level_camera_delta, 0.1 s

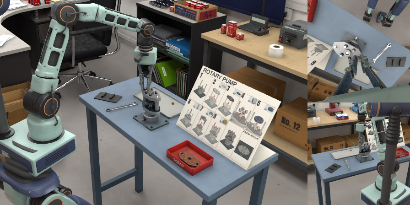R -25 813 1599, 0 100 0, -99 0 13, 12. Base. Camera 981, 1 49 87, 100 -2 0

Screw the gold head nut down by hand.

R500500500500511500494 B500500500
